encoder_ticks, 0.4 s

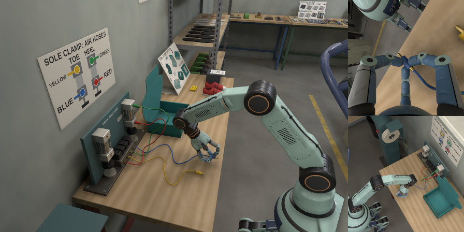R joints 7 27 89 -6 90 -9, 366 -80 33, -61 -4 -79, 79 4 -61, 13, tips 0 -14 131, 14 6 132, -13 6 132. Torso joints 155. Base. Camera 311 755 810, 24 -80 -55, -96 -29 1
2133,2360,3056,1983,3072,1947,13,0,-14,131,14,6,132,-13,6,132,155,0,0,2048

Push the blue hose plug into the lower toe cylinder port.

2119,2300,2994,2089,3152,2091,0,0,-12,130,5,3,126,-4,3,126,155,0,0,2048
